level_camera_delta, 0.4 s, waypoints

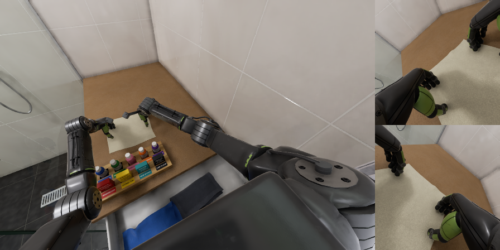R -262 575 509, -7 100 -1, -55 -2 83, 52, tips 15 13 125, 21 80 126, 4 80 125, -12 81 121, -28 83 110. L -430 574 428, 6 100 4, 26 3 -97, 53, tips 15 -13 124, 21 -81 125, 4 -81 125, -12 -80 121, -27 -83 109. Base. Head -25 50. Camera 1416, 0 77 64, 100 0 0

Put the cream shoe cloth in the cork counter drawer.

R500507499t500501500m500500500r500499500l500500500 L500506500500500500499t500500500i500500500m500499500r500500500l500500500 B500500500 E499500
